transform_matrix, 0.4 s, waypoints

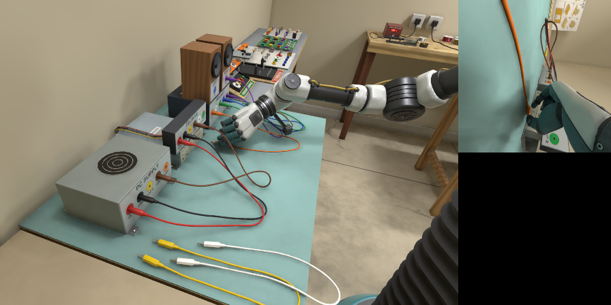R 599 -439 19, 80 -22 -56, 31 95 7, 8, tips 15 30 124, 15 64 126, 6 44 74, -10 40 66, -21 39 60. Base. Camera 677 229 464, -13 -80 -59, -99 11 6
matrix: -0.513 0.311 0.800 0.599 0.232 0.948 -0.220 -0.439 -0.826 0.072 -0.558 0.019; gripper: 0.008; thumb: 0.015 0.030 0.124; index: 0.015 0.064 0.126; middle: 0.006 0.044 0.074; ring: -0.010 0.040 0.066; little: -0.021 0.039 0.060
base: 0.000 0.000 0.000

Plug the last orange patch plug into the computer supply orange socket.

matrix: -0.514 0.311 0.799 0.598 0.232 0.948 -0.220 -0.438 -0.826 0.072 -0.559 0.010; thumb: 0.016 0.030 0.125; index: 0.015 0.063 0.125
